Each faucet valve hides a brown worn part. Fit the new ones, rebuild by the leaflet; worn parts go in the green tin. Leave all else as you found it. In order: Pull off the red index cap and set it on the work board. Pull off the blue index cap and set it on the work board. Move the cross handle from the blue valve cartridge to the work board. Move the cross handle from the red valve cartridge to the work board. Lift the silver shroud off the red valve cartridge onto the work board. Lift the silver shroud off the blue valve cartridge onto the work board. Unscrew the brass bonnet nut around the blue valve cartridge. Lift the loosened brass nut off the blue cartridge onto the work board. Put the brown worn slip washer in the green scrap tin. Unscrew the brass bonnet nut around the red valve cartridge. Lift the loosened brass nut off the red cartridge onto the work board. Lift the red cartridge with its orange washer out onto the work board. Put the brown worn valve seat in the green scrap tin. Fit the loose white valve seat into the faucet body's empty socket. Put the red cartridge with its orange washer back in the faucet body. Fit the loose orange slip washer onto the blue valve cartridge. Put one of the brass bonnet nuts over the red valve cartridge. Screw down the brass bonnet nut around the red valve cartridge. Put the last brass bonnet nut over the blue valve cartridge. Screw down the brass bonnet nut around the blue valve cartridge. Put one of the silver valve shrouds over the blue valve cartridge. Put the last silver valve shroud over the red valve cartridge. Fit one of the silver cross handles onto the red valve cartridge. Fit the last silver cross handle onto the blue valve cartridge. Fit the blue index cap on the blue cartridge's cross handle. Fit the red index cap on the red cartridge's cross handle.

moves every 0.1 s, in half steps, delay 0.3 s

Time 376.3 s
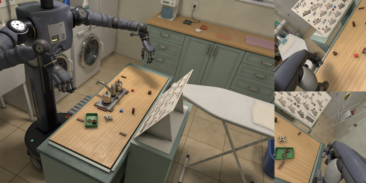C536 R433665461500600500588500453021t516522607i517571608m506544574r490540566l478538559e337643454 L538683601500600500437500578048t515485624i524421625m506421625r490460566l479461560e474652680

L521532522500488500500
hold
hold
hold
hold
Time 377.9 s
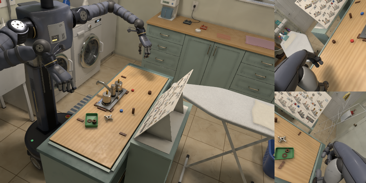C536 R433665461500600500588500453021t516522607i517571608m506544574r490540566l478538559e337643454 L526685625500600500441500581048t515485624i524421625m506421625r490460566l479461560e455614698

L406516556499512502500
L408520553502512501500
L411526550502514501500
L415532548500518503500
L432540539499518502500
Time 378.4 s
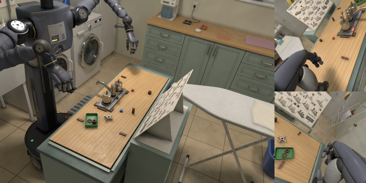C536 R433665461500600500588500453021t516522607i517571608m506544574r490540566l478538559e337643454 L502687639501600499449501586048t515485624i524421625m506421625r490460566l479461560e434600703

L452544529500518500500
L476530514
L494510505
hold
hold
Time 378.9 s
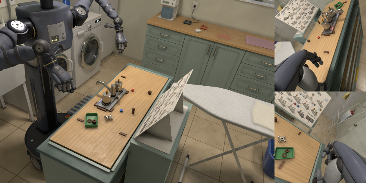C536 R433664461500600500588500453021t516522607i517571608m506544574r490540566l478538559e337643454 L484697649501600499462501593048t515485624i524421625m506421625r490460566l479461560e421605707

L514484508502488501500
L532468517502474501500
L556462528500468500500e506474489
L576466536500468500500
L587474542500472500500
